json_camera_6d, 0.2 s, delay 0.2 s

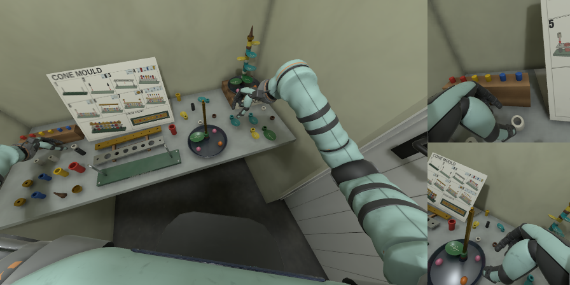R 80 -111 501, -39 62 68, -31 -79 54, 19, tips 13 18 105, 13 61 105, 5 37 62. L -678 12 636, 34 13 93, 77 52 -36, 22, tips 13 -16 105, 12 -63 106, 5 -36 62. Base. Camera 573, -1 -56 -83
{"right": {"position": [0.080, -0.111, 0.501], "rotation": [-0.869, 0.003, -0.494, -0.307, -0.786, 0.537], "gripper": 0.019, "thumb": [0.013, 0.018, 0.105], "index": [0.013, 0.061, 0.105], "middle": [0.005, 0.037, 0.062]}, "left": {"position": [-0.678, 0.012, 0.636], "rotation": [0.533, -0.842, -0.076, 0.773, 0.522, -0.361], "gripper": 0.022, "thumb": [0.013, -0.016, 0.105], "index": [0.012, -0.063, 0.106], "middle": [0.005, -0.036, 0.062]}, "base": [0.000, 0.000, 0.000]}

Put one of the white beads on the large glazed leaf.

{"right": {"position": [0.080, -0.111, 0.501], "rotation": [-0.869, 0.002, -0.495, -0.308, -0.786, 0.536], "gripper": 0.019, "thumb": [0.013, 0.017, 0.105], "index": [0.013, 0.061, 0.105], "middle": [0.005, 0.037, 0.062]}, "left": {"position": [-0.664, 0.018, 0.669], "rotation": [0.548, -0.832, -0.091, 0.757, 0.539, -0.370], "gripper": 0.022, "thumb": [0.013, -0.016, 0.105], "index": [0.012, -0.063, 0.106], "middle": [0.005, -0.036, 0.061]}, "base": [0.000, 0.000, 0.000]}
